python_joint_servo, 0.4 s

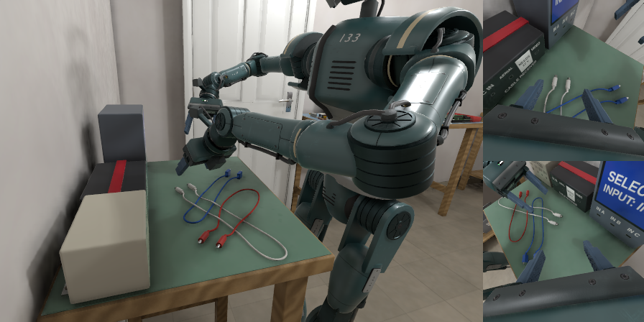R joints 66 86 -82 123 -74 37 -37, 406 -249 1032, 36 61 -71, 86 -50 0, 74. L joints 66 33 -85 107 -119 42 10, 455 -41 988, 28 -67 -69, -93 -38 0, 75. Torso joints 487. Base. Camera 559 601 1238, -32 -89 -33, -95 32 5
right.servo_j([1.155, 1.506, -1.436, 2.143, -1.300, 0.654, -0.649])
right.gripper.move(0.074)
left.servo_j([1.144, 0.574, -1.490, 1.873, -2.083, 0.728, 0.167])
left.gripper.move(0.075)
torso.move(0.487)
base.move(0.000, 0.000, 0.000)

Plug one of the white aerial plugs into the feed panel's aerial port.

right.servo_j([1.155, 1.506, -1.436, 2.143, -1.301, 0.654, -0.647])
right.gripper.move(0.024)
left.servo_j([1.146, 0.556, -1.510, 1.842, -2.090, 0.705, 0.168])
left.gripper.move(0.022)
